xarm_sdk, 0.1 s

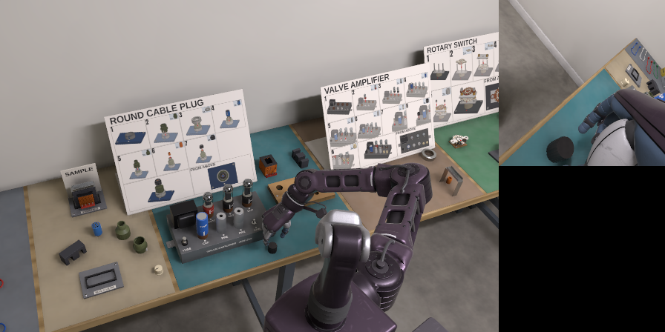R 429 -233 48, 5 -1 -100, 9 100 0, 25, tips 12 13 104, 12 66 105, 6 36 63, -8 34 55, -18 33 50. Base. Camera -204 381 1162, 56 -45 -69, -60 -80 4
arm.set_servo_cartesian([428.8, -232.9, 48.4, -179.8, 2.7, 174.7])
arm.set_gripper_position(267)
arm.move_thumb(12.0, 13.2, 104.2)
arm.move_index(12.4, 65.9, 105.5)
arm.move_middle(5.5, 36.3, 62.6)
arm.move_ring(-8.3, 33.9, 55.2)
arm.move_little(-18.3, 32.6, 50.5)
base.move(0.0, 0.0, 0.0)

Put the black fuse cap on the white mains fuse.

arm.set_servo_cartesian([428.0, -231.8, 46.0, -180.0, 1.6, 175.2])
arm.move_thumb(12.1, 13.2, 104.2)
arm.move_index(12.4, 65.2, 104.6)
arm.move_middle(5.5, 36.7, 62.2)
arm.move_ring(-8.3, 33.8, 55.1)
arm.move_little(-18.1, 33.0, 50.1)
base.move(0.0, -0.1, 0.0)
